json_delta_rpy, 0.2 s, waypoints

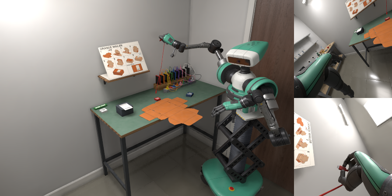R 527 -550 1454, 35 -94 -2, 66 23 72, 2, tips 17 36 106, 18 59 108, 7 46 62, -10 43 56, -22 42 51. L 369 342 1129, 24 -13 -96, -84 46 -27, 96, tips 15 12 123, 21 -106 124, 4 -106 125, -13 -107 122, -28 -104 102. Base. Camera 968 1320 1763, -14 -90 -42, -98 17 -4

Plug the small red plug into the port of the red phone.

{"right": {"position": {"x": 1.3, "y": -0.4, "z": -0.7}, "rotation": {"roll": 0.0, "pitch": -0.1, "yaw": 0.0}, "grip": 0.00, "thumb": {"thumb_x": 1.1, "thumb_y": 5.4, "thumb_z": -2.4}, "index": {"index_x": 0.9, "index_y": -5.3, "index_z": -2.6}, "middle": {"middle_x": 0.0, "middle_y": -0.5, "middle_z": 0.4}, "ring": {"ring_x": -0.3, "ring_y": -0.5, "ring_z": 0.5}, "little": {"little_x": 0.6, "little_y": 0.3, "little_z": 0.4}}, "left": {"position": {"x": 0.8, "y": -0.3, "z": -0.2}, "rotation": {"roll": 0.1, "pitch": 0.1, "yaw": 0.0}}, "base": {"forward": -3.8, "left": -36.1, "turn_left": 6.7}}
